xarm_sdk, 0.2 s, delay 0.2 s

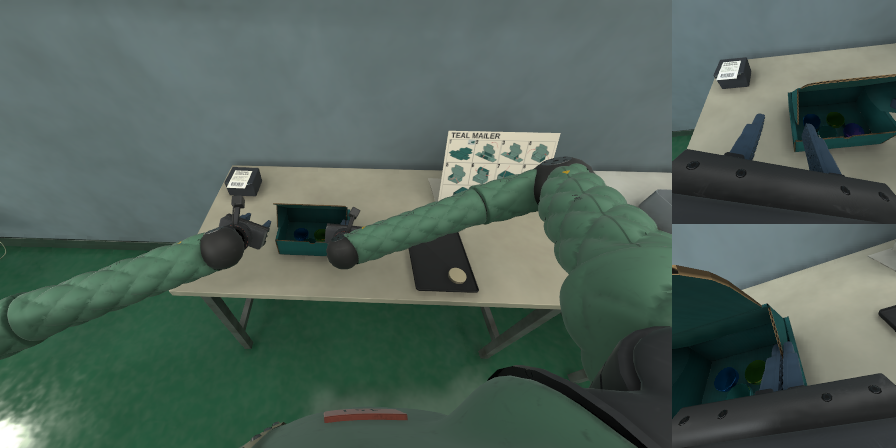R 686 -166 914, 85 -24 -48, -30 -95 -4, 2. L 674 98 1001, 81 -25 -53, -43 -87 -25, 50. Base. Head -12 48. Camera 139 -15 1552, 65 -14 -75, -21 -98 0
right.set_servo_cartesian([686.4, -166.1, 914.0, -175.2, -61.4, -21.4])
right.set_gripper_position(14)
left.set_servo_cartesian([674.2, 97.7, 1001.2, -154.2, -54.1, -47.6])
left.set_gripper_position(388)
base.move(0.0, 0.0, 0.0)
head.move(-12.1, 48.0)

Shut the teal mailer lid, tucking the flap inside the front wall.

right.set_servo_cartesian([686.5, -166.1, 914.2, -174.9, -61.5, -21.8])
right.set_gripper_position(4)
left.set_servo_cartesian([665.9, 56.5, 1056.3, -136.8, -24.0, -85.6])
base.move(-0.1, 0.0, 0.0)
